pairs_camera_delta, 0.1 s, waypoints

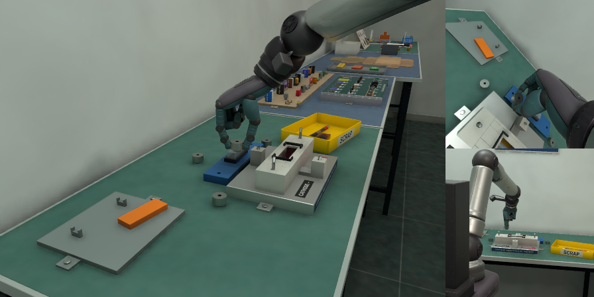R 24 -11 726, 0 93 37, -98 -7 18, 11, tips 15 26 124, 16 60 126, 7 44 66, -9 40 59, -21 40 54. Camera 346, 0 -93 -36

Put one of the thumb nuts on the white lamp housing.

position x=+41 y=-8 z=-5 rotation rx=+0.0 ry=-6.0 rz=-2.5 grip=-11 thumb thumb_x=+1 thumb_y=+16 thumb_z=-4 index index_x=+2 index_y=-15 index_z=-5 middle middle_x=+0 middle_y=+0 middle_z=-2 ring ring_x=+0 ring_y=+1 ring_z=-1 little little_x=+0 little_y=+0 little_z=+0
